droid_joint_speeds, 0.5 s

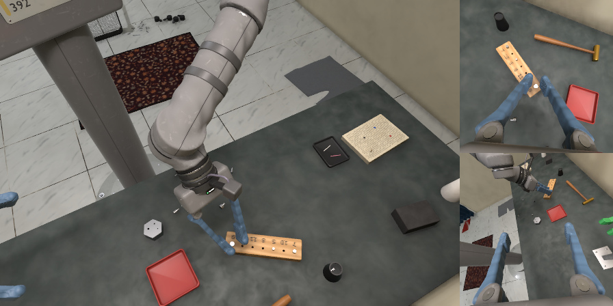R joints 37 62 -27 102 -95 90 -65, 515 -259 218, 14 77 -62, 92 -34 -21, 124. L joints 87 15 -113 85 -149 71 69, 671 29 47, 57 0 -82, 0 -100 0, 17. Camera 848 -91 667, -46 33 -82, 63 78 -4

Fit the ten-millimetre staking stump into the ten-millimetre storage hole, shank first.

[0.00, 0.00, 0.00, 0.00, 0.00, 0.00, 0.00, 0.00, -0.02, -0.01, 0.00, -0.01, -0.02, 0.00, 0.01, 0.86]
